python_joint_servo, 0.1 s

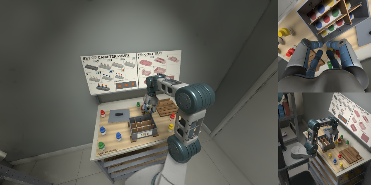R joints 43 -53 3 110 -1 67 -2, 502 -53 149, -1 1 -100, 98 22 -1, 23, tips 0 -21 157, 21 0 158, 0 21 158, -21 0 157. Torso joints 577. Base. Camera 25 144 704, 78 -18 -60, -22 -97 0
arm.servo_j([0.744, -0.919, 0.049, 1.922, -0.017, 1.176, -0.031])
arm.gripper.move(0.023)
arm.move_thumb(0.000, -0.021, 0.157)
arm.move_index(0.021, 0.000, 0.158)
arm.move_middle(0.000, 0.021, 0.158)
arm.move_ring(-0.021, 0.000, 0.157)
torso.move(0.577)
base.move(0.000, 0.000, 0.000)

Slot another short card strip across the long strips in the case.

arm.servo_j([0.757, -0.800, 0.139, 1.812, 0.013, 1.190, 0.020])
arm.move_ring(-0.021, 0.000, 0.158)
